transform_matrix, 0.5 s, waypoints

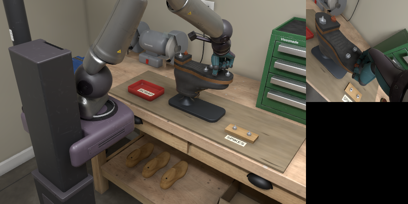R 522 -174 212, -2 -1 -100, 96 28 -2, 3, tips 18 33 106, 18 59 108, 6 43 68, -10 40 61, -21 40 55. Base. Camera -453 -669 727, 66 55 -51, 65 -76 1
matrix: -0.281 0.959 -0.021 0.522 0.960 0.281 -0.005 -0.174 0.001 -0.022 -1.000 0.212; gripper: 0.003; thumb: 0.018 0.033 0.106; index: 0.018 0.059 0.108; middle: 0.006 0.043 0.068; ring: -0.010 0.040 0.061; little: -0.021 0.040 0.055
base: 0.000 0.000 0.000

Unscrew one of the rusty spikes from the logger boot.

matrix: -0.998 0.064 -0.004 0.523 0.064 0.998 0.003 -0.171 0.004 0.003 -1.000 0.213; gripper: 0.000; thumb: 0.019 0.040 0.102; index: 0.020 0.050 0.103; middle: 0.006 0.044 0.064; ring: -0.010 0.041 0.058; little: -0.021 0.041 0.052
